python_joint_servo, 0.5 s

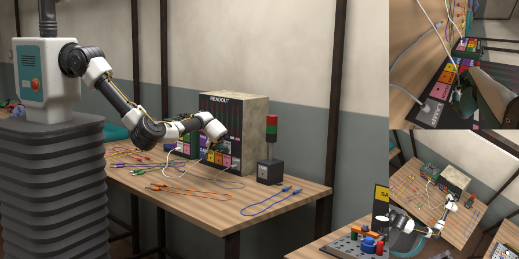R joints 4 45 90 84 -43 -111, 529 -427 944, 77 -20 -60, 25 97 0, 0, tips 13 37 105, 20 53 107, 7 45 63, -10 43 56, -22 42 51. Torso joints 457. Base. Camera -1027 -1400 1435, 79 57 -21, 59 -81 0
arm.servo_j([0.069, 0.785, 1.563, 1.460, -0.750, -1.942])
arm.gripper.move(0.000)
arm.move_thumb(0.013, 0.037, 0.105)
arm.move_index(0.020, 0.053, 0.107)
arm.move_middle(0.007, 0.045, 0.063)
arm.move_ring(-0.010, 0.043, 0.056)
arm.move_little(-0.022, 0.042, 0.051)
torso.move(0.457)
base.move(0.000, 0.000, 0.000)

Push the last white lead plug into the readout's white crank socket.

arm.servo_j([0.172, 0.740, 1.476, 1.440, -0.821, -1.982])
arm.move_thumb(0.022, 0.065, 0.087)
arm.move_index(0.025, 0.027, 0.087)
arm.move_middle(0.007, 0.045, 0.062)
arm.move_ring(-0.011, 0.043, 0.055)
arm.move_little(-0.021, 0.042, 0.051)
